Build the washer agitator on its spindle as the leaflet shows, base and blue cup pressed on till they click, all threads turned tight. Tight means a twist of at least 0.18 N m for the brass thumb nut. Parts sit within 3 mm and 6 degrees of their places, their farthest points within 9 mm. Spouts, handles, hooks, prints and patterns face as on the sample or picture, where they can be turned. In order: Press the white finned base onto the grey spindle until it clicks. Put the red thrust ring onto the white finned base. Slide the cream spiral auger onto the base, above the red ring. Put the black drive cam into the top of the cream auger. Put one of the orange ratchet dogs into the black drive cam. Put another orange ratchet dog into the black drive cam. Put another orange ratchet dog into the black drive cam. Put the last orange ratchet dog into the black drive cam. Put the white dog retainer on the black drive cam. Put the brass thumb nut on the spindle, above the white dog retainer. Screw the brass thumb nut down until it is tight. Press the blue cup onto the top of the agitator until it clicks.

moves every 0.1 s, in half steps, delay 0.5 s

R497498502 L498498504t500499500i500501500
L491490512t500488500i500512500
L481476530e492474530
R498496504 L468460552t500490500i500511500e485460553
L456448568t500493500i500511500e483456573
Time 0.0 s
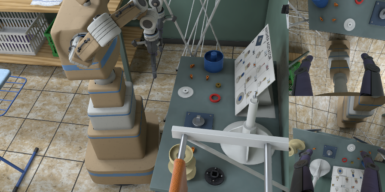C546 R481740530500600500505500600126t500426646i500574647e443661491 L488756594500600500495500400126t500575646i500426647e470673645

L450440576t500494500i500511500
L448436582t500495500i500511500e465454586
R498498501 L448438582t500494500i500511500e452454584
L448436582t500493500i500504500
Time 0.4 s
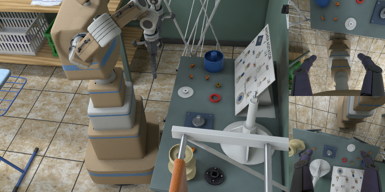C546 R481740530500600500505500600126t500426646i500574647e443661491 L486753598500600500495500400109t500563646i500437647e469671648

L447436580t500492500i500504500
L448436582t500492500i500503500
L449438579t500499500i500508499
L447438580t500487499i500528495
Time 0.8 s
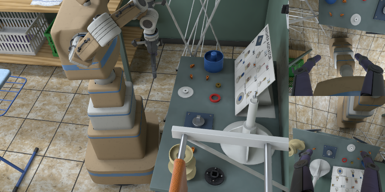C546 R481740530500600500505500600126t500426646i500574647e443661491 L476741613501600500495500400089t500556646i500450647e464662665

L453446570t500499500i500499500
L461454556t500502500i500495501e442490543
L475470533t500504500i500486502e458490523
L489486513i500494500e481494507
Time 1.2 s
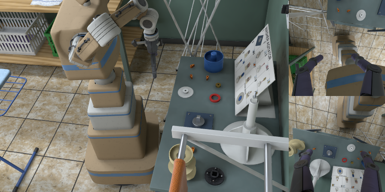C546 R481740530500600500505500600126t500426646i500574647e443661491 L466729630501600499495499400074t500546647i500455647e453655683

hold
hold
hold
hold
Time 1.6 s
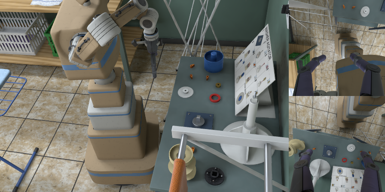C546 R481740531500600500505500600126t500426646i500574647e443661491 L457719643501600499495499400067t500545646i500461647e440653696

L496496500
L496496500
L496496500
hold
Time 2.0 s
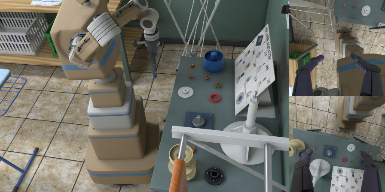C546 R481740531500600500505500600126t500426646i500574647e443661491 L457718644500600500495500400071t500544646i500457647e437653697

hold
hold
B502497499
B506489495
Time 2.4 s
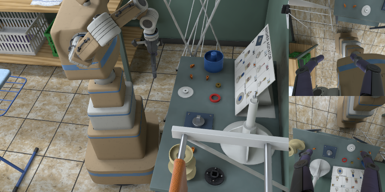C546 R481740531500600500505500600126t500426646i500574647e443661491 L457718644500600500495500400071t500544646i500457647e437652697

B513478490
B519467485
B525458481
B528451478
B532444475
B532443474
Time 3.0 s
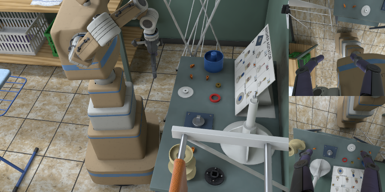C546 R481740529500600500506500600126t500426646i500574647e443661489 L457718643500600500494500400071t500544646i500457647e438652695

B533441474
B531446476
B530448477
B526456480
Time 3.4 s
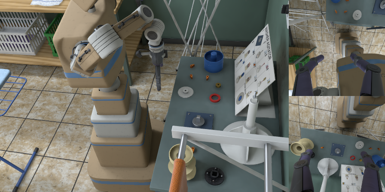C546 R487740507500600500511500599126t500426646i500574647e446661470 L469718622500600500489500401071t500544646i500457647e452652675

B520465484
B514475488
B507487494
hold
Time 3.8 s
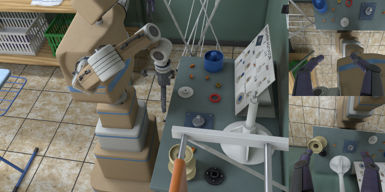C546 R492740477500600500518500598126t500426646i500574647e449661443 L482717592500600500482500402071t500544646i500457647e469652648

hold
hold
hold
hold
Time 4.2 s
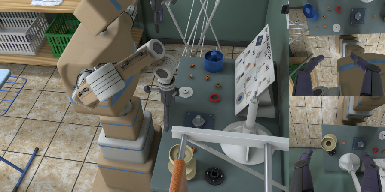C546 R494740456500600500523500597126t500426646i500574647e449661425 L490717572500600500477500403071t500544646i500457647e480652629

hold
hold
R502498503t500501500i500499500
R521498504499494498500t500512500i500488500
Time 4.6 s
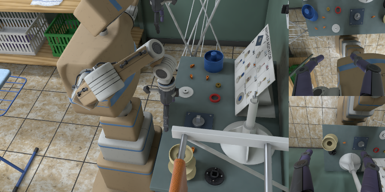C546 R494740457500600500523500597126t500426646i500574647e449661424 L490717572500600500477500403071t500544646i500457647e480652628

R548498507499486494500
R579498512497480488500t500510499i500490499
R602496516497474483500t500507499i500490499
R616492520498468478500t500506500i500489500
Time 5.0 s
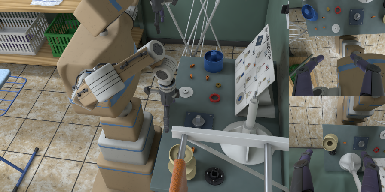C546 R494740456500600500523500597126t500426646i500574647e449661424 L490717571500600500477500403071t500544646i500457647e480652628

R619488520500466472500t500506500i500488500e540508541
R616484520501466469500t500506500i500488500e534510534
R619482520502464468500t500507500i500488500e535516528
R621482519506464466500t500508500i500488500e536526518 L497498499
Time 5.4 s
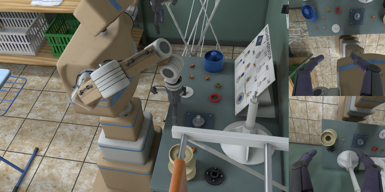C546 R503740457503600499515500599107t500438646i500561647e454661428 L490717572500600500477500403071t500544646i500457647e480652628

R619484520507462465500t500508500i500495500e537532511
R616490524511460463500t500508500i500495500e536542502
R609496527513458462500t500508500i500496500
R581514524513464467500t500509500
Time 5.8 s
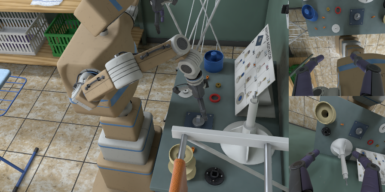C546 R528739461519598502492500600085t500446646i500548647e463663438 L490718572500600500477500403071t500544646i500457647e480652628

R552524518511474475500t500505500
R525520511508486486500t500501500
Rt500506499i500489498
Rt500501500i500499500
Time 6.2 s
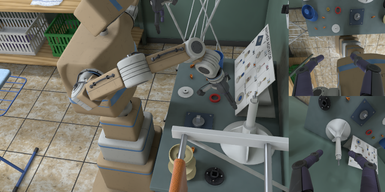C546 R553736467538591515465499594066t500456646i500538647e471668441 L490718572500600500477500403071t500544646i500457647e480652628

Rt500501500i500502500
hold
hold
R496496500
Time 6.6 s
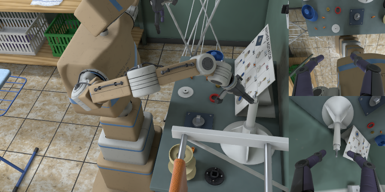C546 R567740471548583529448500585055t500463646i500535647e475677438 L490718572500600500477500403071t500544646i500457647e480652628

hold
hold
hold
R505512504
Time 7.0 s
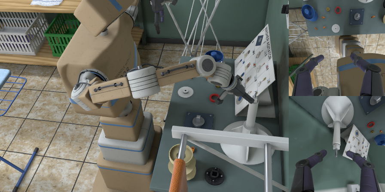C546 R567740471549582530448500585052t500465646i500534646e475677438 L490717572500600500477500403071t500544646i500457647e480652628

R514528508500498500500
R519540512
R522538513
R524538516
R521538516
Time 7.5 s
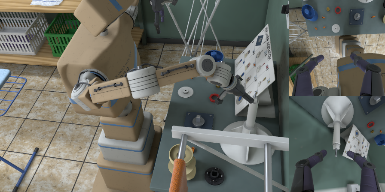C546 R566739471549582530448500585053t500465646i500534646e475677438 L490718572500600500477500403071t500544646i500457647e480652628

R520538514
R519532512
R515526510
R511522510
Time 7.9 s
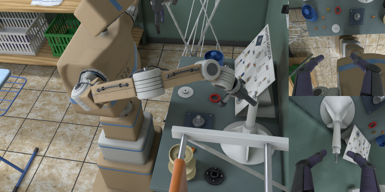C546 R571747473548582531447500585053t500465646i500534646e480683441 L490718572500600500477500403071t500544646i500457647e480652628

R507516508
R505512504t500505500i500495500
R504506502
R499504503
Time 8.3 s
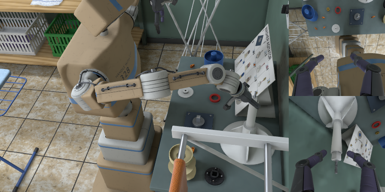C546 R576755476548582531447500585053t500465646i500534646e484689446 L490718572500600500477500403071t500544646i500457647e480652628

Rt500505500i500496500
Ri500496500
R497498499t500505500i500495500
Rt500504500i500496500
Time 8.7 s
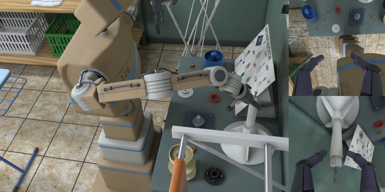C546 R578759478548582530447500585051t500466646i500534646e486693449 L490718572500600500477500403071t500544646i500457647e480652628

Rt500499500i500496500
Rt500499500i500496500
Ri500496500
Rt500508498i500491497
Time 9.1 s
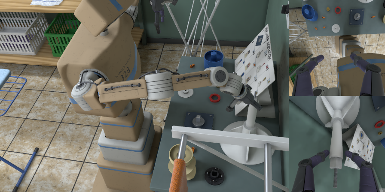C546 R578760479548582530447500585039t500472646i500528646e486694450 L490718572500600500477500403071t500544646i500457647e480652628

R496496498t500522492i500472488
Rt500534484i500456474
R495496499t500535482i500453469
Rt500535482i500452469
hold
R495494499
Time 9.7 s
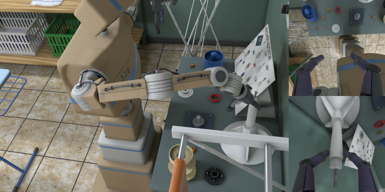C546 R579760479548582530447500585033t500474646i500523646e487694450 L490718572500600500477500403071t500544646i500457647e480652628

R495492499 L503510498501494502500
R495486499 L519530496501482506500
R497478499 L538558494503468512500
R497468499 L555584491500456516500e565536485
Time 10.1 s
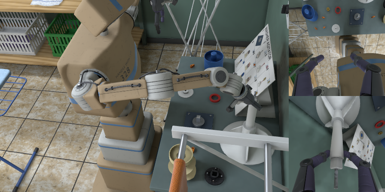C546 R579760478548582530447500585028t500477645i500522646e487694450 L490718572500600500477500403071t500544646i500457647e480652628

R492462502 L564600490500448519500e569546487
R483450503 L568606490498442520500e576560490
R475446508 L568606490495442519500e576572495
R468446517 L571610491492440518500e574588503
